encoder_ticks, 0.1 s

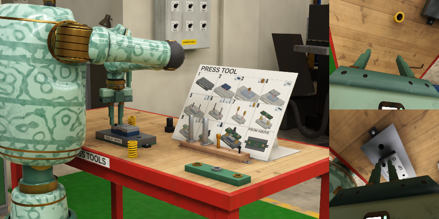R joints 89 3 -101 110 110 -99 53, 301 49 70, -2 -1 -100, 100 -7 -2, 20. L joints 84 62 -75 114 126 -118 15, 431 303 159, 0 0 -100, -97 -26 0, 72. Torso joints 350. Base. Camera -397 -1616 439, 47 87 -18, 88 -47 0
3058,2080,900,3302,3301,925,2652,20,3006,2758,1190,3343,3486,704,2223,72,350,0,0,2048

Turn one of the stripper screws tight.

3028,2084,925,3298,3306,880,2367,20,3005,2758,1190,3343,3485,705,2222,72,350,0,0,2048
